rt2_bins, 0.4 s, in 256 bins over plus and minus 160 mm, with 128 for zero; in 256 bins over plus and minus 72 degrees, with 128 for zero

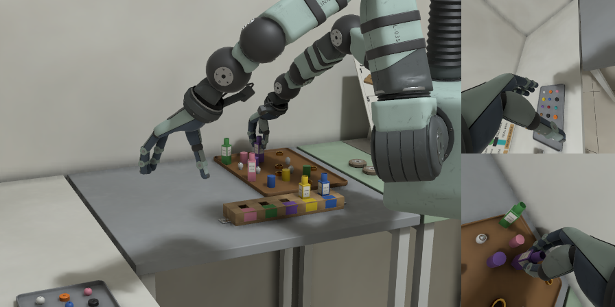R 597 -549 860, 0 1 -100, 87 -50 -1, 18, tips 12 22 105, 20 53 105, 6 54 105, -9 33 55. L 433 287 1053, 0 0 -100, -100 0 0, 81, tips 13 10 103, 18 -89 104, 3 -89 105, -11 -90 102. Base. Camera -109 1373 1444, 36 -89 -29, -92 -38 0

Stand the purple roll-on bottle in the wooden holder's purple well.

0 128 128 148 128 128 128 252 129 137 125 127 123 127 128 123 126 128 128 126 128 128 128 128 128 128 0 128 128 128 128 128 128 128 128 128 128 128 128 128 128 128
